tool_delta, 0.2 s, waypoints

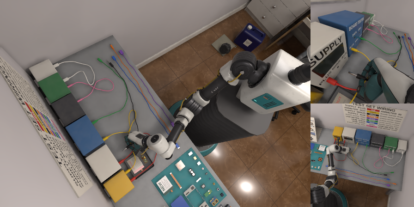R 60 1075 92, -24 90 -37, -62 15 77, 2, tips 18 34 106, 18 57 108, 6 45 62, -10 43 55, -22 42 50. Base. Camera 1118, 18 94 30, 98 -18 0

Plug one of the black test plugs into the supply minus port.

R507501509514500512498t501510495i502491495m500500501r500500500l501499501 B500500500
